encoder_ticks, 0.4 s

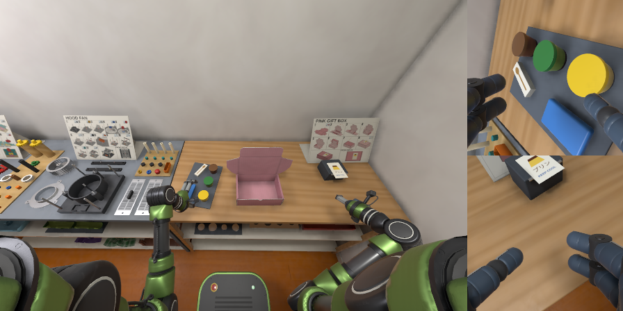R joints 60 -5 125 61 -97 63, 425 -508 192, 67 -32 -67, -47 -88 -5, 40, tips 0 -29 145, 12 28 147, -12 28 146. L joints 8 -9 125 18 -106 -9, 507 197 128, 76 -27 -59, -63 -11 -77, 71, tips 0 44 146, 12 -44 147, -12 -43 147. Torso joints 654. Base. Head 0 48. Camera 111 -1 838, 67 0 -74, 0 -100 0
2729,1993,3472,2741,939,2765,40,0,-29,145,12,28,147,-12,28,146,2143,1945,3467,2254,836,1950,71,0,44,146,12,-44,147,-12,-43,147,654,0,0,2048,2049,2594

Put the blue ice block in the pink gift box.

2730,1993,3472,2741,939,2765,40,0,-29,146,12,28,147,-12,28,146,2162,1985,3435,2156,825,1690,71,0,45,146,12,-44,147,-12,-43,147,654,0,0,2048,2050,2594
